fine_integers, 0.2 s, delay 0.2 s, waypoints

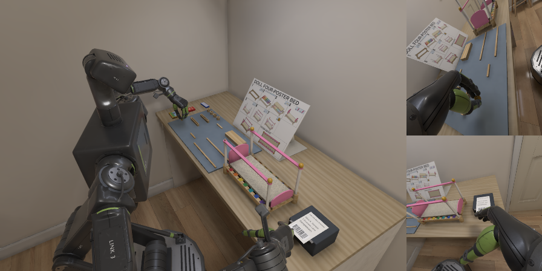R 447 -286 181, -25 71 -66, 97 18 -18, 96, tips 15 -12 123, 21 106 124, 4 106 125, -13 107 122, -28 104 102. L 218 587 81, 3 -1 -100, -84 54 -3, 7, tips 15 -33 125, 23 -54 125, 6 -56 126, -10 -41 63, -22 -40 57. Base. Camera 271 -718 839, 4 82 -57, 99 -10 -7
44672,-28576,18086,-15644,-17461,-5054,9600,1496,-1204,12306,2109,10565,12424,397,10633,12532,-1253,10668,12163,-2813,10436,10223,21812,58730,8093,-14934,27424,-365,672,1545,-3348,12495,2318,-5431,12497,609,-5608,12597,-994,-4099,6258,-2153,-3963,5713,0,0,0

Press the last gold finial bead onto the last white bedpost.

44711,-28603,18064,-15637,-17442,-5052,9600,1492,-1200,12307,2113,10562,12425,393,10631,12533,-1256,10666,12164,-2815,10434,10224,23922,54085,9813,-14149,27854,-524,0,1521,-3780,12395,2393,-5421,12559,674,-5315,12577,-1000,-4112,6236,-2128,-3961,5710,-15,19,2
